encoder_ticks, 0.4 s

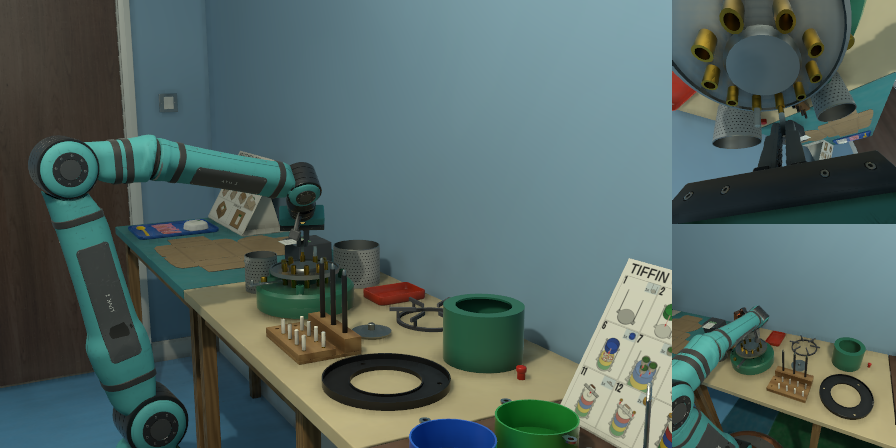R joints 13 -18 122 40 62 -77, 545 19 161, 42 49 -76, -76 65 0, 7. Camera -799 -1504 614, 68 71 -20, 72 -70 -2
2195,1839,3437,2507,2748,1169,7

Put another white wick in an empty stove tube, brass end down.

2196,1840,3450,2513,2737,1157,0
